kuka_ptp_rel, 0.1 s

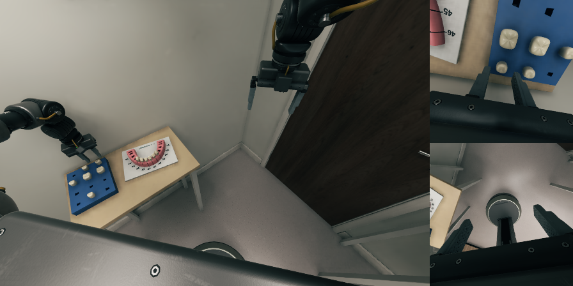R joints 144 -1 -143 97 -31 49 -172, 521 -84 422, 0 0 -100, 0 -100 0, 110. L joints 78 70 -102 64 -67 6 131, 432 671 87, 0 -1 -100, -71 70 -1, 39. Torso joints 871. Base. Camera 126 14 702, 63 11 -77, 18 -98 0

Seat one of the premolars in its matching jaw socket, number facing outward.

R: PTP_REL {A1 -0.02, A2 -0.06, A3 0.01, A4 -0.07, A5 -0.01, A6 0.04, A7 0.01}
L: PTP_REL {A1 0.02, A2 -0.10, A3 0.05, A4 -0.24, A5 -0.11, A6 0.16, A7 0.14}
